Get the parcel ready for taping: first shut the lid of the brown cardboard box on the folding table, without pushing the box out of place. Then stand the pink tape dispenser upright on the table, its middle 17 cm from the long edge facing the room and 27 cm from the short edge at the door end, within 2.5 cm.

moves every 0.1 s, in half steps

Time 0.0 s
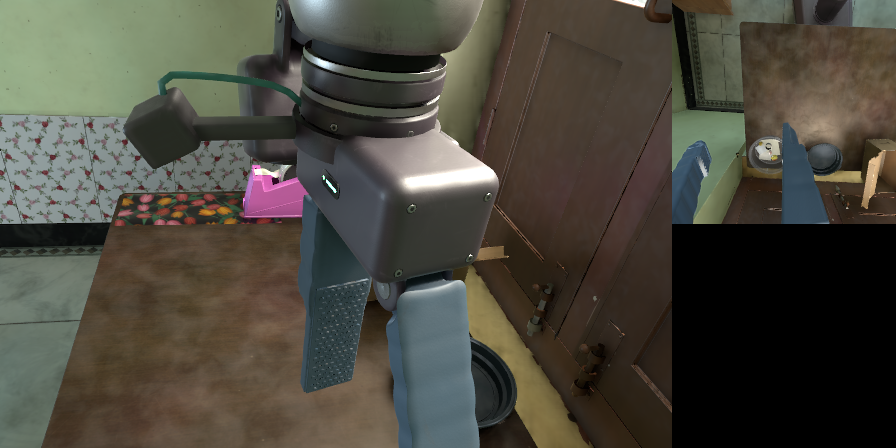C532 R501567302500600500461500592116e452458316

R497496501500500500492
R499500511498500495500
R504510524496502489475
R507522544495504482500
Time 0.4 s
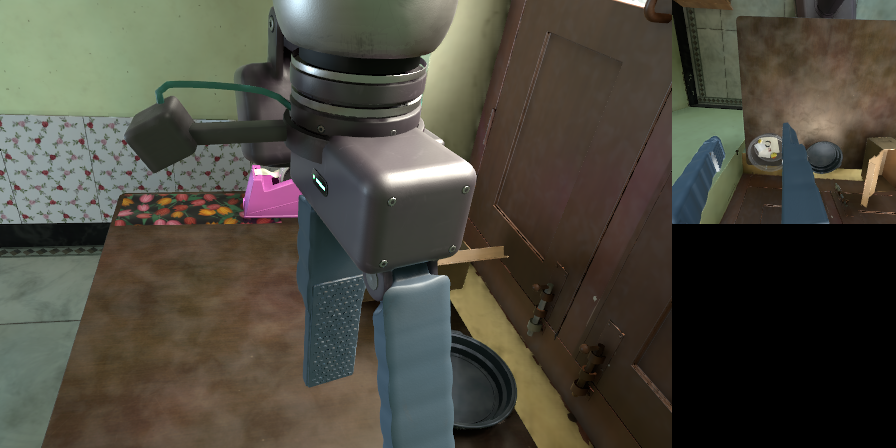C532 R503569306506600498462504592091e451457318

R515532559491504473475
R514536570491504469500
R514536576493504465475
R514538576495504464500
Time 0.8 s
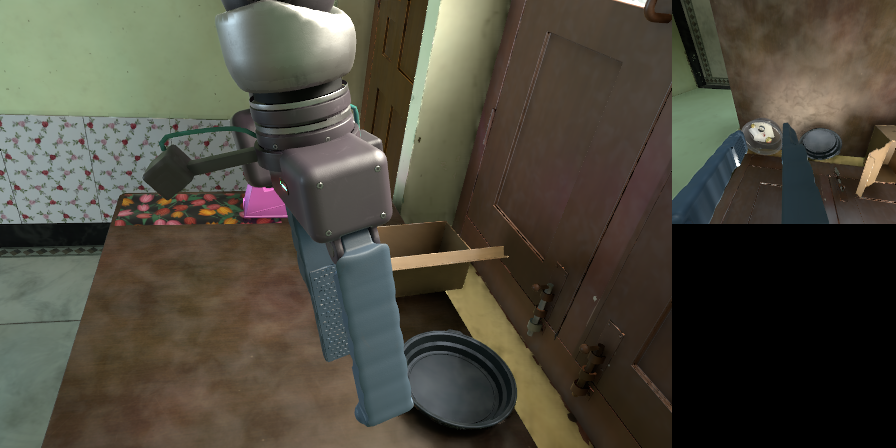C532 R506578321528596491468518593056e447456331

R515538577497504465477
R517540578503502463500
R517540578509498464482
R518540576512494466500
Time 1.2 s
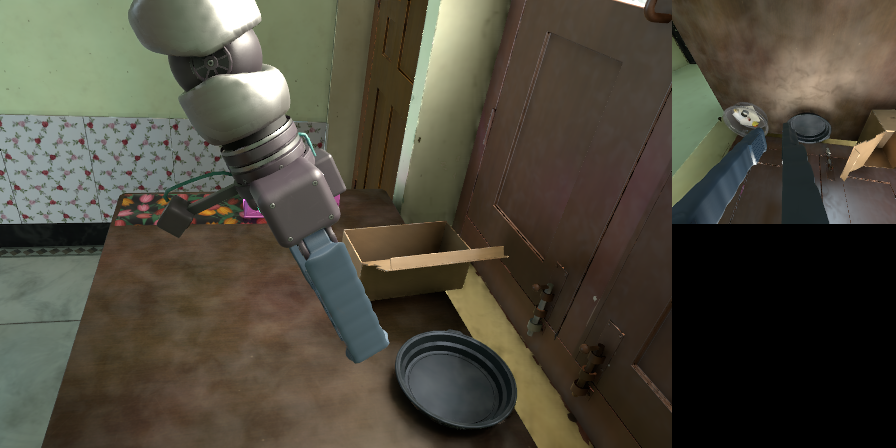C532 R511587338550586492474524594027e445465348

R517538573518492469489
R517536569521490470500
R513536564524488474481
R514530563526486475500
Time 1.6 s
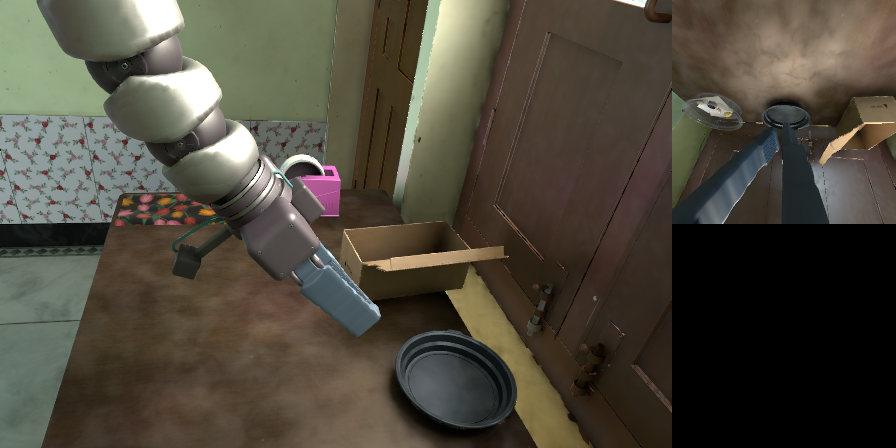C532 R515595352566574508471516594001e447478346

R512528557528486476500
R509530558528486476500
R511526555527486478500
R507524548523486480500
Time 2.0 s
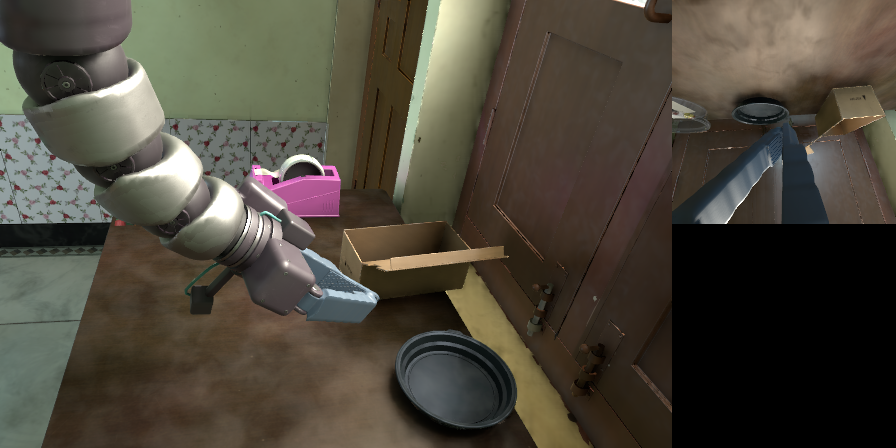C532 R518602362575562525465505594000e450495338

R505516534517490484500
R501508521511494492500
R500498509e502516483
hold
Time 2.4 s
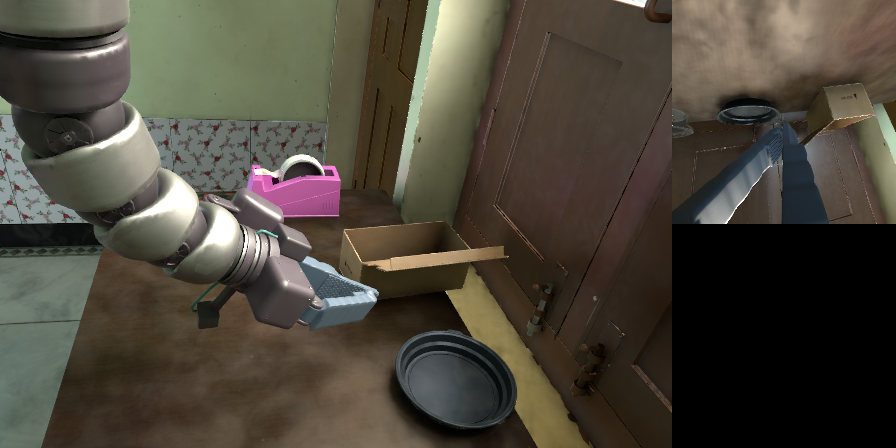C532 R518604367577554533461500592000e450504334

hold
hold
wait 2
R497494501
hold
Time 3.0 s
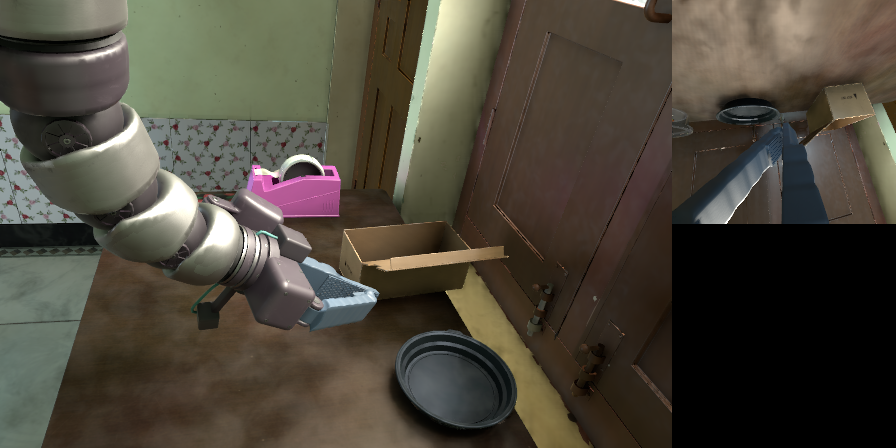C532 R519604367577554533461500592000e450504334

R497494501
hold
hold
R509504509
R522510520
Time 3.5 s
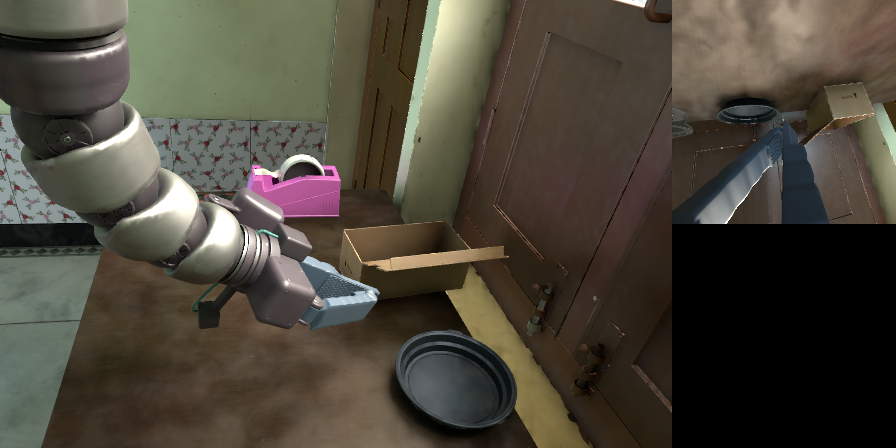C532 R519604367577554533461500592000e451504335

R530516529
R531520531
R529518528
R522508522
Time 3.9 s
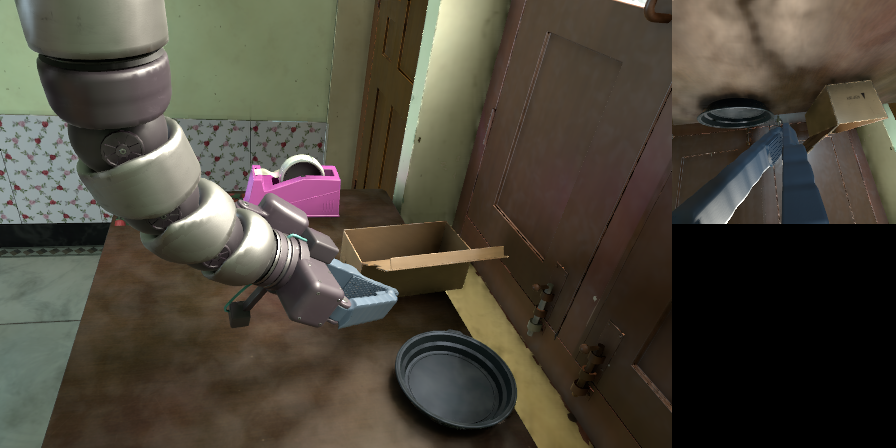C532 R526608373577554534460500592000e454509342

R508486520
R497460519
R491444522
R489442530
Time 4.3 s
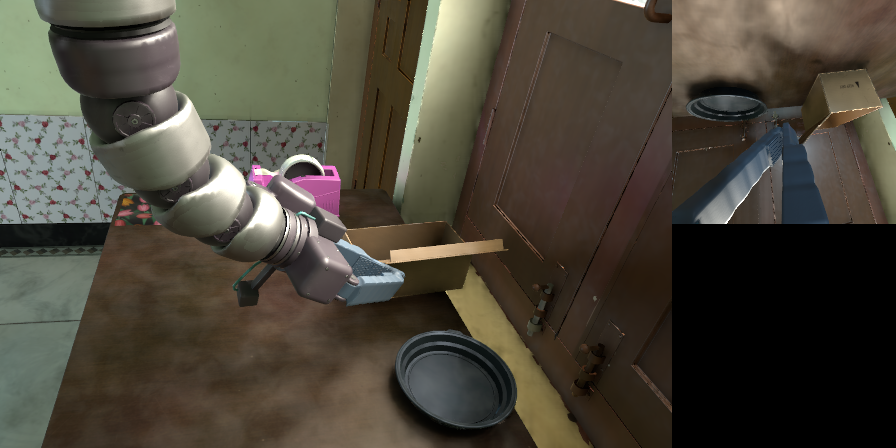C532 R528602378577554533461500592000e453503346

R487448540
R487450549
R481462555
R479472561
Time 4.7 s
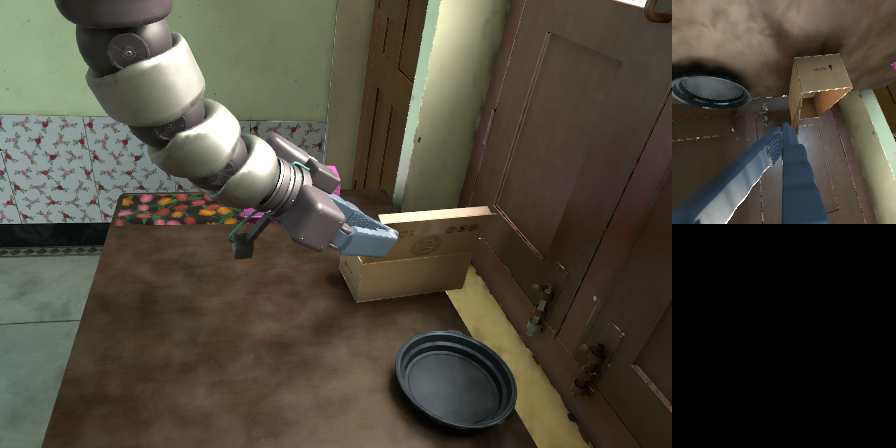C532 R525593386577554533461500592000e450493355

R480484564
R481494564
R483508561
R484520559
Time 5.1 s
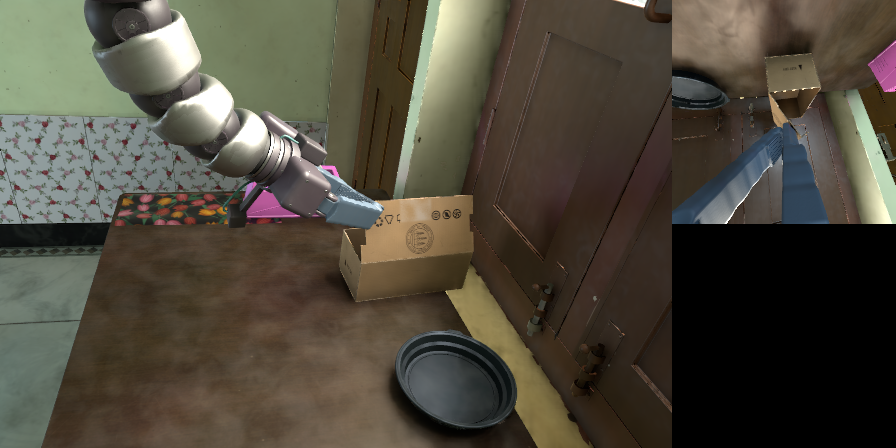C532 R521591400577554533461500592000e448492368

R486532555
R488536550
R488538538
R488534530
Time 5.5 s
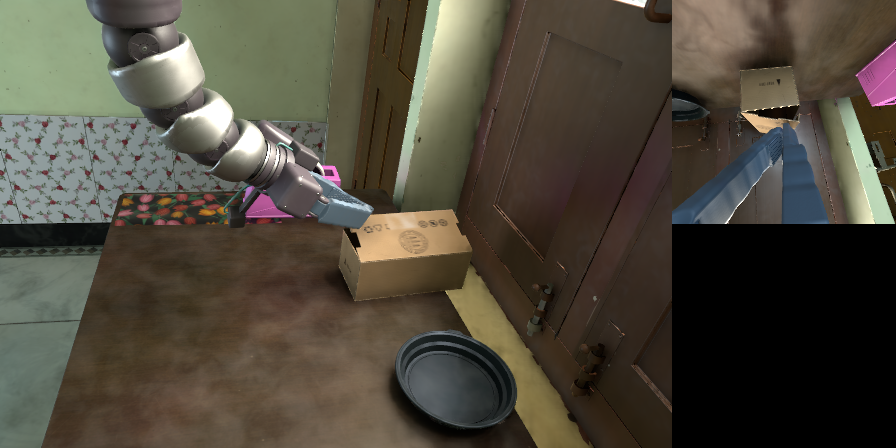C532 R519600413577554533461500592000e447500380

R490524520
R493520514
R496512509
hold
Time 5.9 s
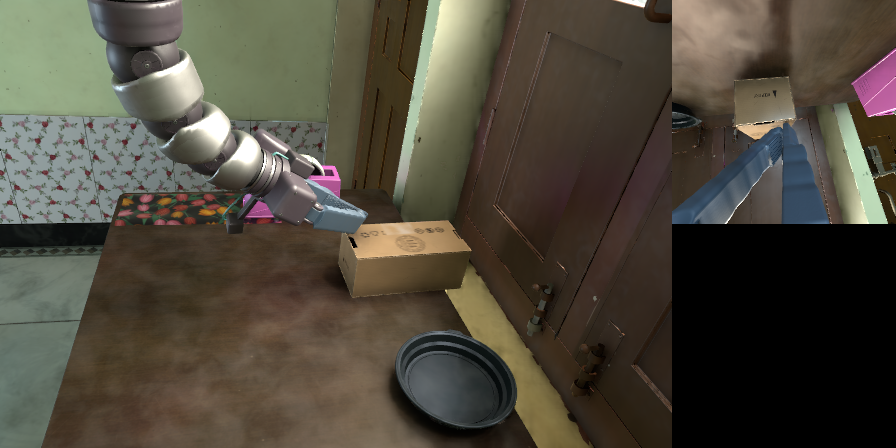C532 R518604416578553533461500592000e446505384

R496506500
hold
R496502500
R496486500
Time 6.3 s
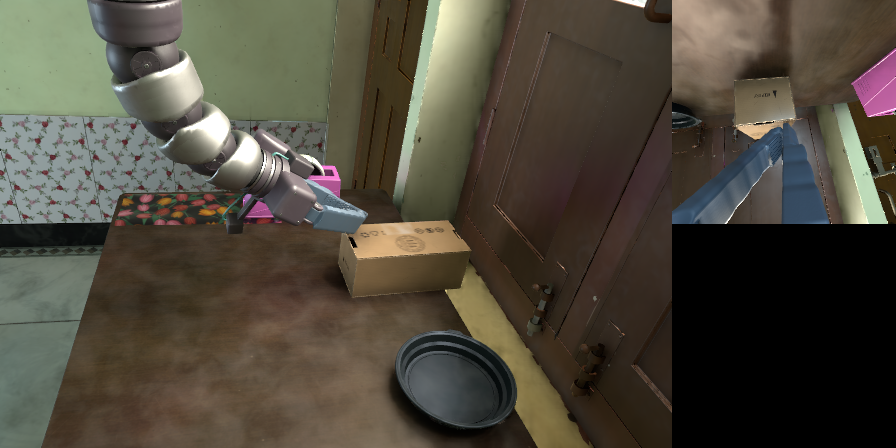C532 R518604416578553533461500592000e446505384

R494466504
R488442519500502500500
R477436538498504499530
R463454562497508501500
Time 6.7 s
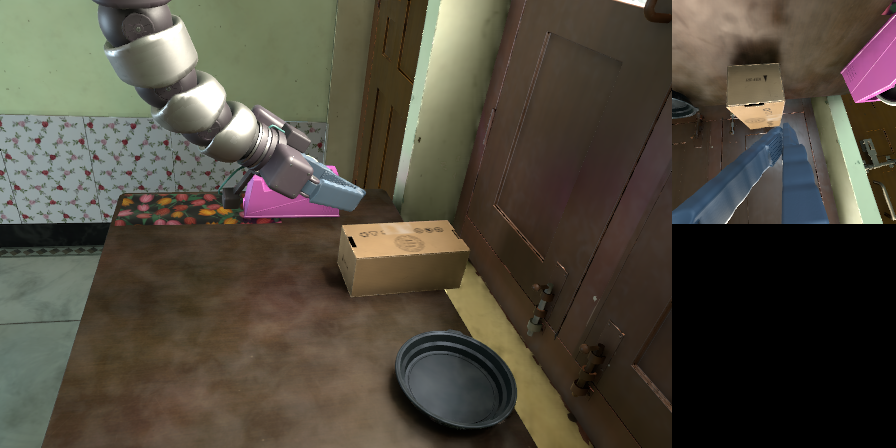C532 R515594421578554532462500592000e442495388

R453478577499510502540
R451486585499510502539
R449488584499510502539
R449490584500510500500
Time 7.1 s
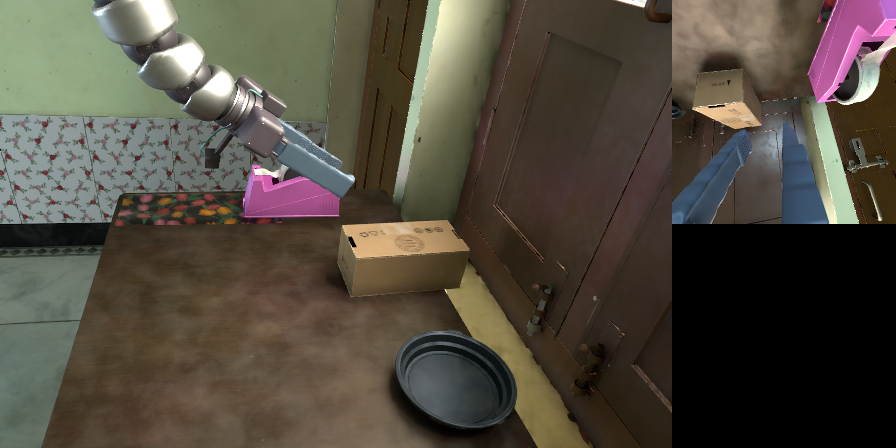C532 R505591439579555526469500595063e429491409

R449492580499510502526
R449492580499510502500
R453490582500510500528
R452490579500508500500
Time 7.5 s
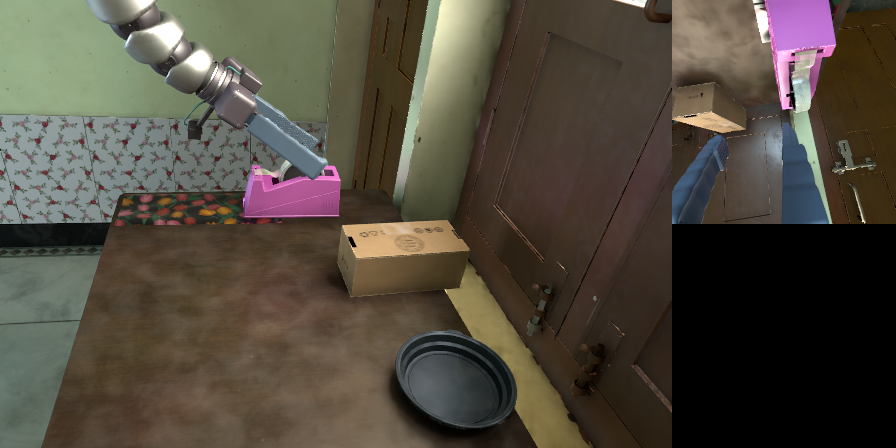C532 R494590457580556519477500597099e414491429

R453490573499508502517e449506557
R463492557499506502500
R472496538499506502500
R488494521
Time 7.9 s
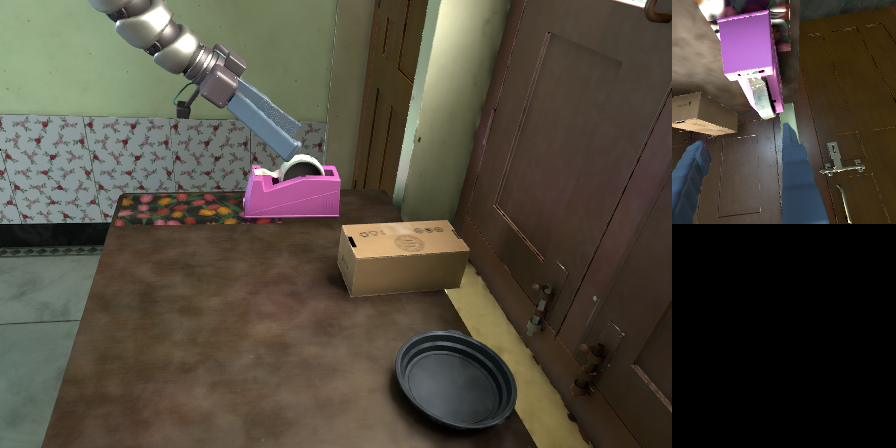C532 R486589470580558515482500598116e405492438

hold
hold
hold
hold
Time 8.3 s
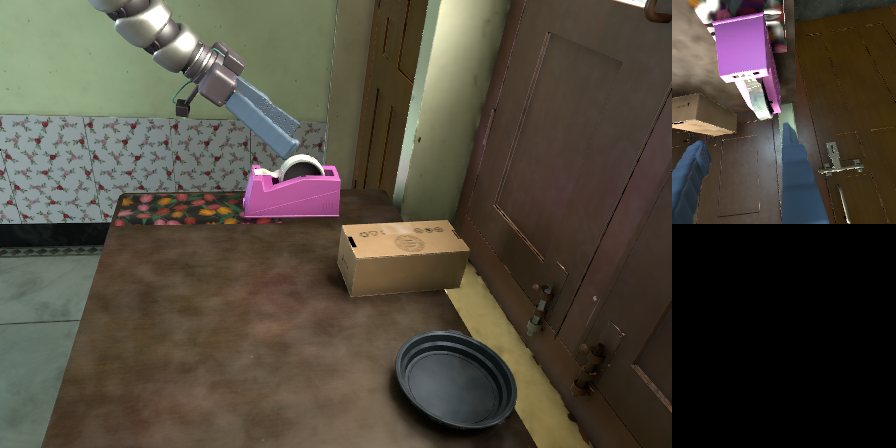C532 R486589471580558515482500598116e405492438

hold
hold
R500496496
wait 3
R503514499
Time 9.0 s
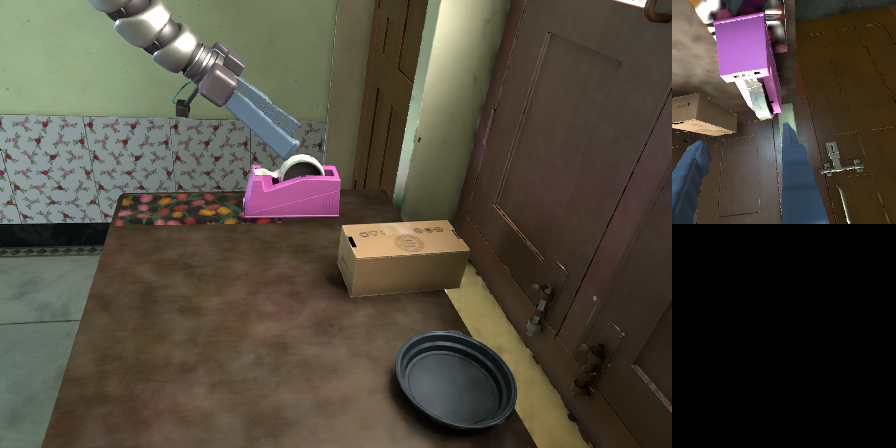C532 R486589471580558515482500598116e405492438

R508532502500502500500
R513548506
R515554510
R514558503501500498500
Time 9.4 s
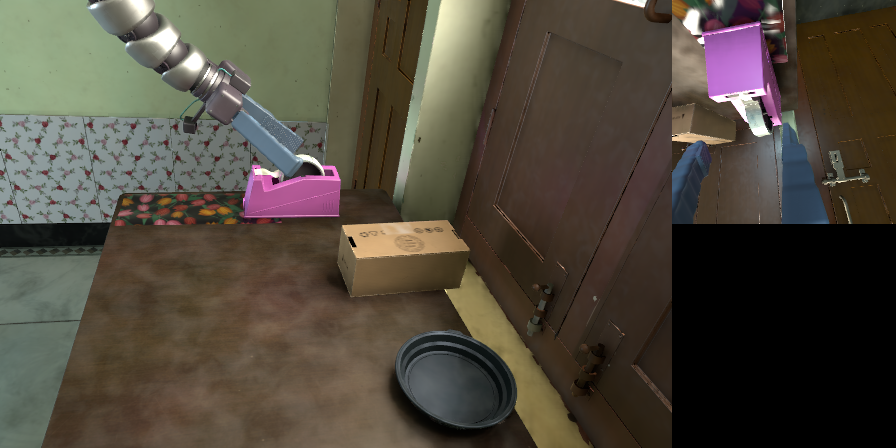C532 R488598472580558514483500599116e406502441

R514556498
R514552498
R514546498501498498460
R509532491501498498460
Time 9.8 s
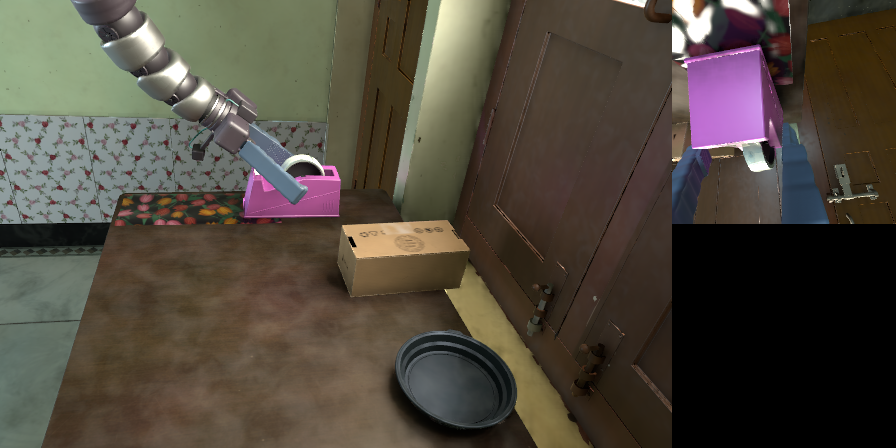C532 R492613472581558513483501599116e406516443

R506516487502500501460
R503502490502500501460
R503496495500500500474
R502496496
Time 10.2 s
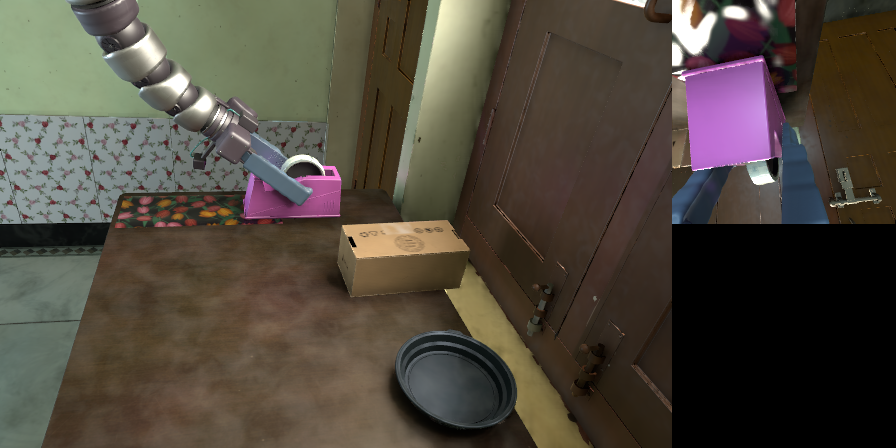C532 R492615471581557514483500599067e407518442

hold
R502500496500500500500
hold
hold
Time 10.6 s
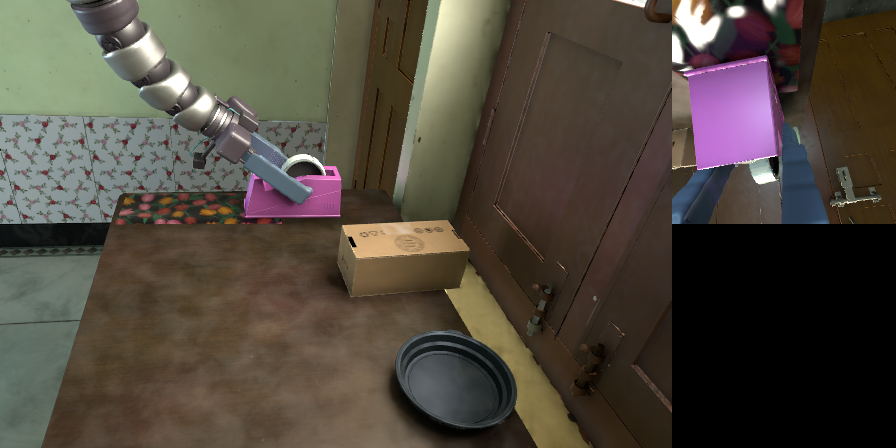C532 R492615471580558515483499598066e408518442

R502500496498500499490
hold
hold
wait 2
R502482496
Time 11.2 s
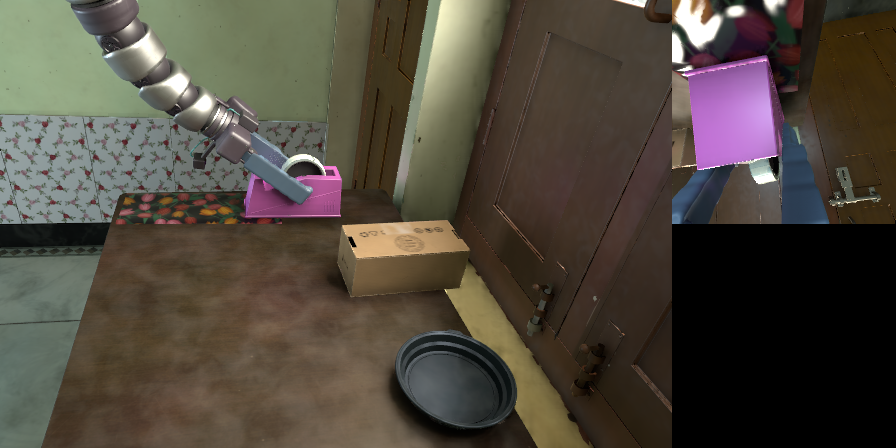C532 R492615471581557515483499598066e408518442

R502464496
R502450496
R498452495
R499466497
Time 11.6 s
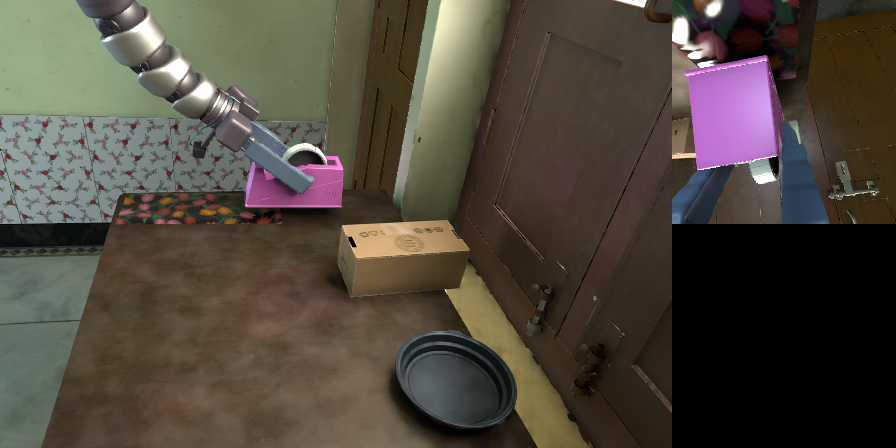C532 R492608470580558515482500598066e409510440

hold
hold
hold
hold
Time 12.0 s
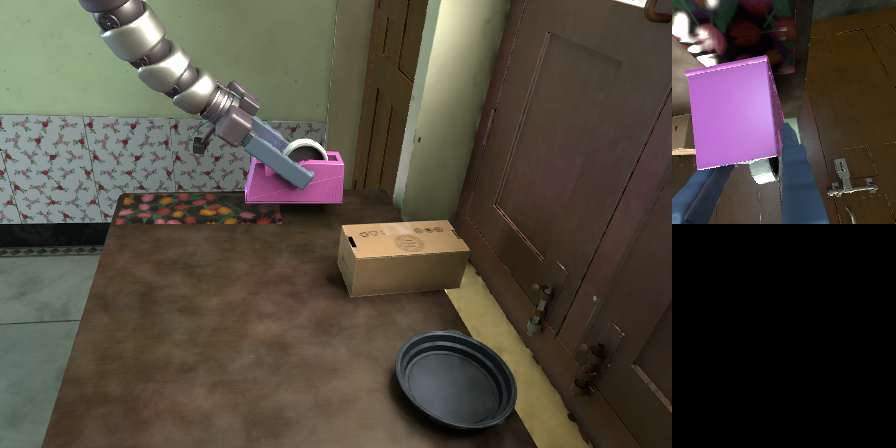C532 R493607471581557514483500598066e409509440

R499492497498502499500
R491492487
R479492470498504499500
R466492443500506500500
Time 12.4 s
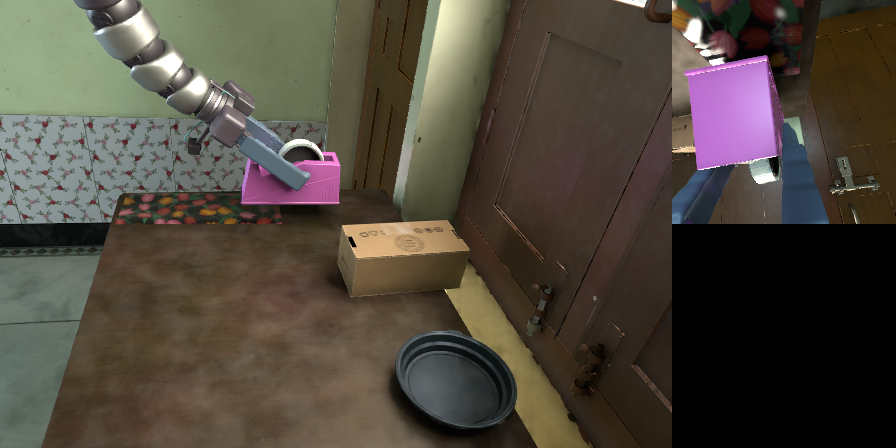C532 R490606467581557513484500599066e408508440

R450496421499510502500
R441496408497512501500
R439496403497514501500
R440496401497514501500
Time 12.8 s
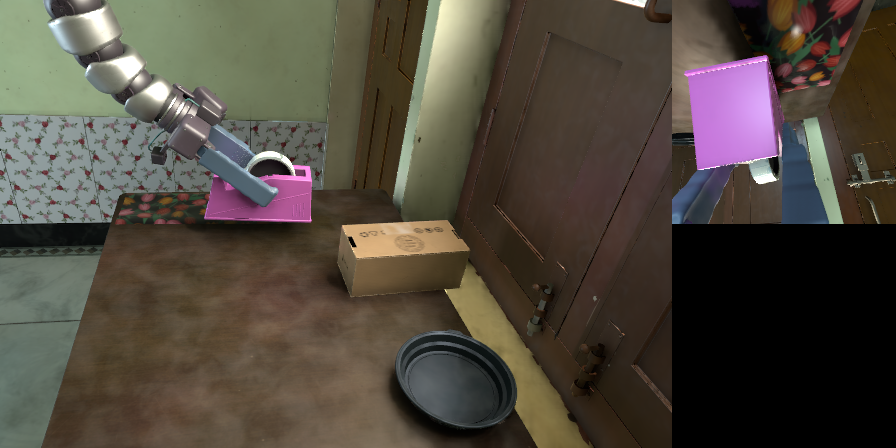C532 R477606448582557508491499600066e405503435

R441498404497514501500
R441494404498514499500
R437496402498514499500
R442500406498512499500
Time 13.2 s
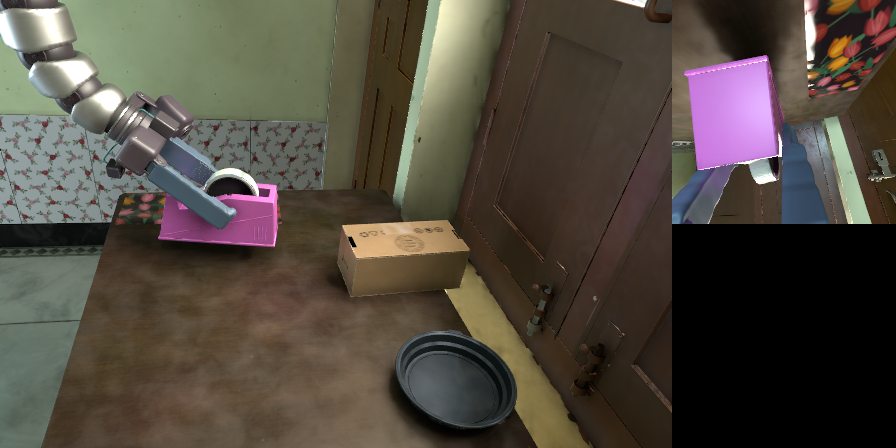C532 R464606428582557502499499600066e402502429

R449510419497512501500
R460522436497510501500
R478528464
R490530484497504501500
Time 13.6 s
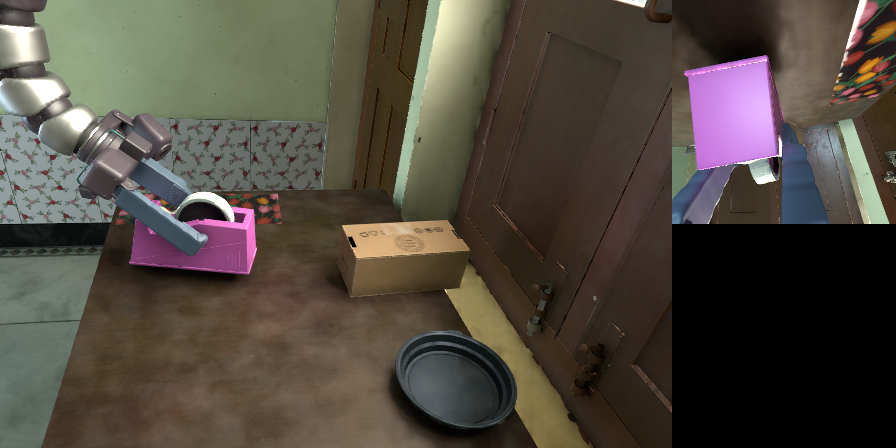C532 R458612418582557497504500600066e400509427

R495526493e487524518
R497516496
R497504496
hold
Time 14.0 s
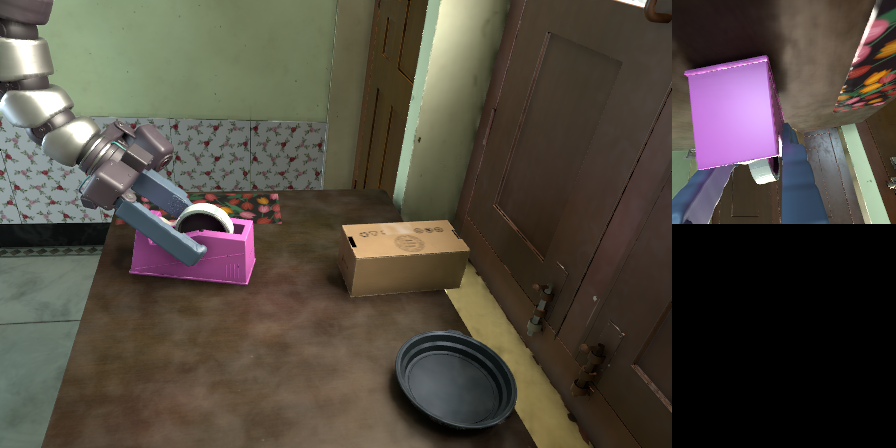C532 R458616418582557497504500600066e398513430

hold
hold
hold
R499496497500500500529
hold
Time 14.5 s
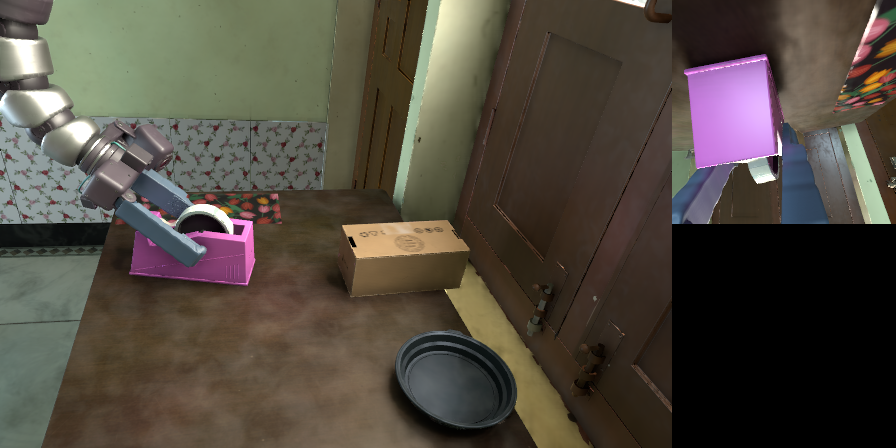C532 R458615417582557497504500600073e398513429

hold
hold
hold
R499498497
R498490504500500500521
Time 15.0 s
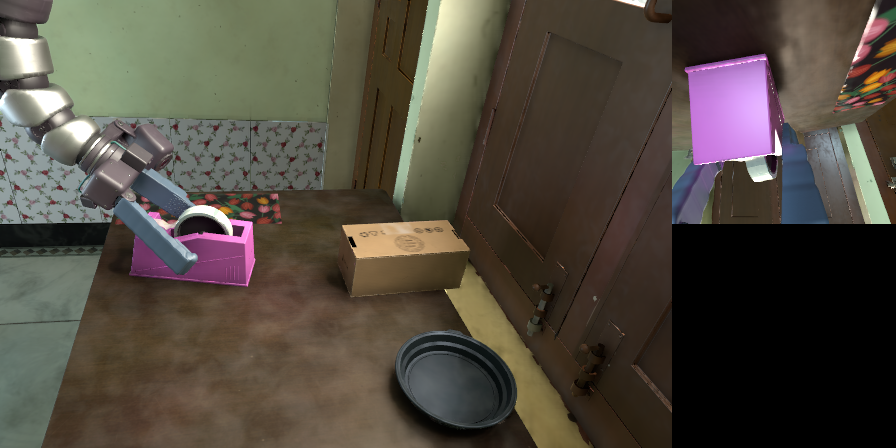C532 R458615417582557497504500600095e398513430

R496476513
R490452515
R482426509
R477408502
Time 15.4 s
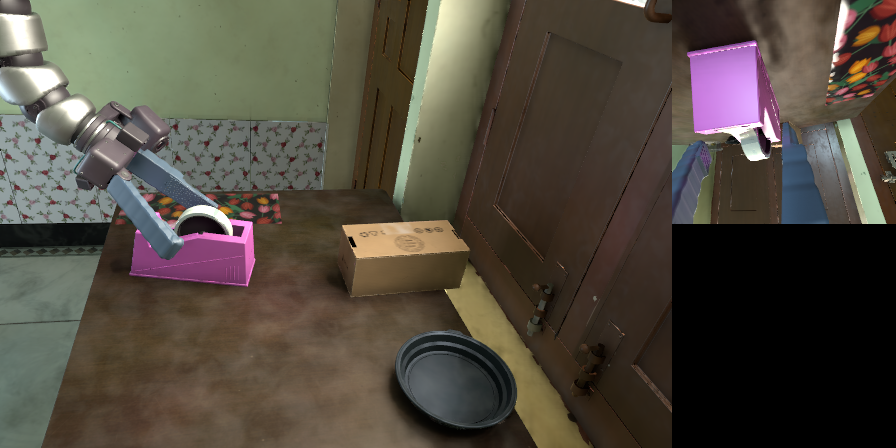C532 R456606420582558497504500600116e396503430

R476404499
R479414501
R487436500
R490462497
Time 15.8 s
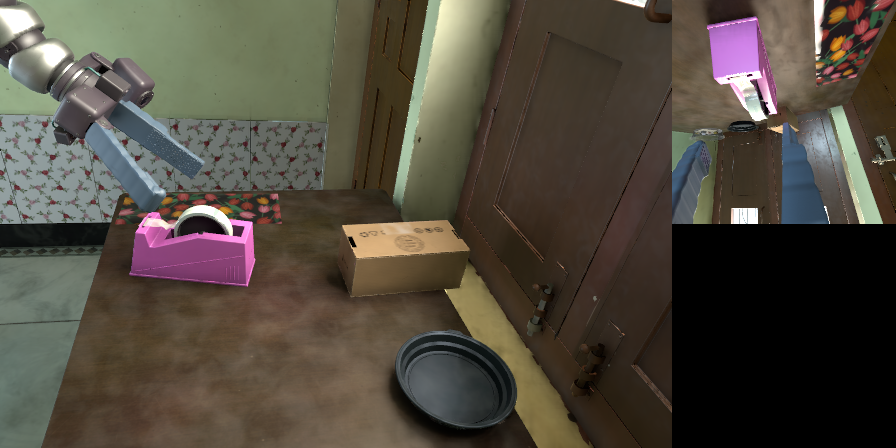C532 R451589421581558497504500600116e392485426

R495482497
hold
hold
hold
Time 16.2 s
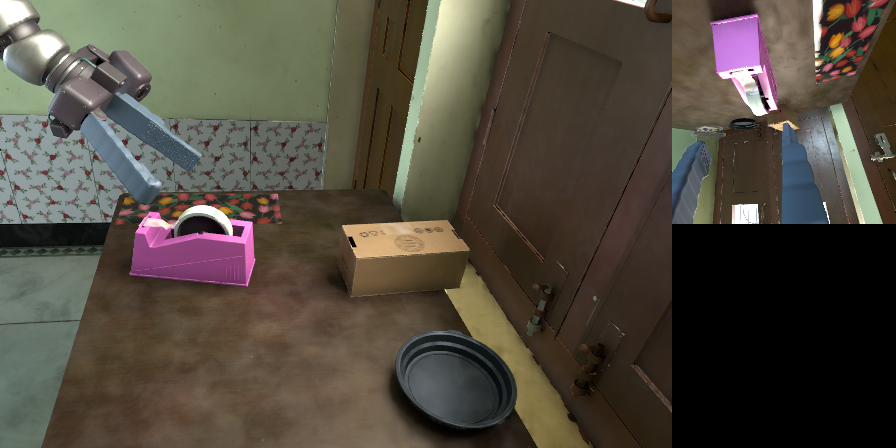C532 R450587421582558497504500600116e392483426

hold
hold
hold
hold
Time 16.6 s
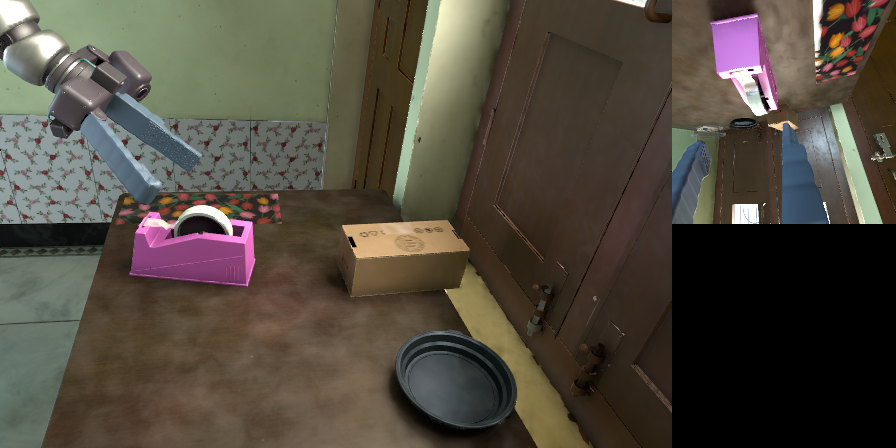C532 R450587421582557497504500600116e391484426

hold
hold
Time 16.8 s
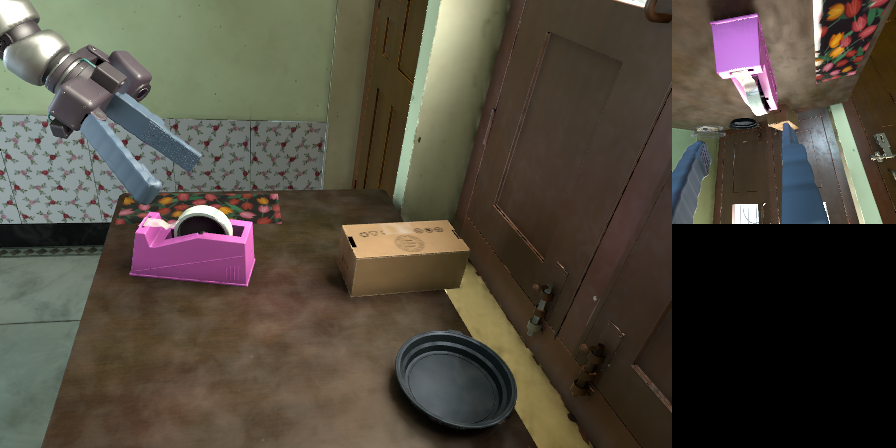C532 R450587421582557497504500600116e391484426

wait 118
Re507500495
hold
hold
R498498499
done
